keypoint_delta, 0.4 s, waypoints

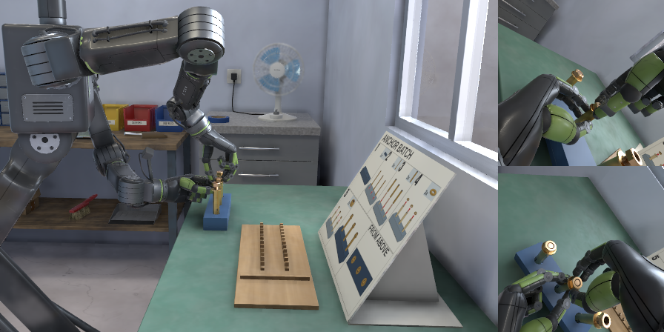R -75 327 1272, -1 100 -1, 91 2 42, 19, tips 15 29 124, 23 63 125, 6 62 125, -10 40 66, -22 40 59. L -84 364 1276, 97 14 -21, -21 0 -98, 10, tips 16 -33 124, 24 -59 125, 6 -58 125, -10 -43 56, -22 -42 51. Base. Camera 441, 0 23 97, 100 -2 0

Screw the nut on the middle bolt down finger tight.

R500501500517500508484500493t501504499i500495500m500494499r500500500l500500500 L500502500503500509499500490t501474489i498513495m499513494r500500500l501500500 B500500500
